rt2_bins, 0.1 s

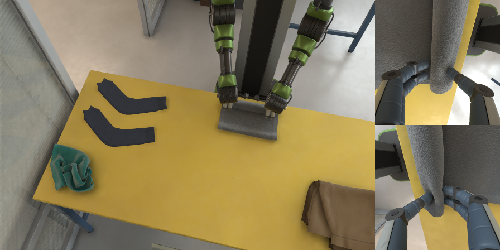R 391 -100 834, -12 0 -99, 99 0 -12, 18, tips 0 -18 144, 12 17 146, -12 17 146. L 392 98 833, -11 0 -99, -99 0 11, 33, tips 0 26 145, 12 -24 147, -12 -24 147. Base. Camera 1325 -36 2328, -45 -14 -88, -23 97 -3

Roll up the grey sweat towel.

0 131 128 128 128 125 128 215 128 128 128 128 128 128 128 129 129 130 128 128 128 125 128 189 128 128 128 128 128 128 128 128 128 128 128 128
